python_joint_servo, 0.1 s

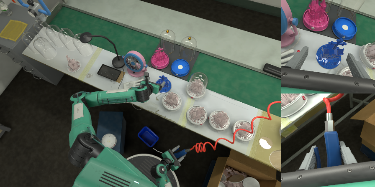R joints -9 16 -60 115 -56 -78 -93, 372 -54 723, 84 -16 -52, -29 -94 -17, 53. L joints 29 51 -44 121 13 -78 -109, 603 309 893, 74 16 -66, 28 -96 8, 92. Torso joints 638. Base. Camera 204 -63 2012, 23 32 -92, 63 -77 -11
right.servo_j([-0.158, 0.287, -1.050, 2.001, -0.984, -1.365, -1.618])
right.gripper.move(0.053)
left.servo_j([0.500, 0.887, -0.762, 2.115, 0.222, -1.368, -1.902])
left.gripper.move(0.092)
torso.move(0.638)
base.move(0.000, 0.000, 0.000)

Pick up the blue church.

right.servo_j([-0.158, 0.286, -1.050, 2.001, -0.984, -1.366, -1.619])
right.gripper.move(0.052)
left.servo_j([0.442, 0.897, -0.814, 2.111, 0.108, -1.299, -1.899])
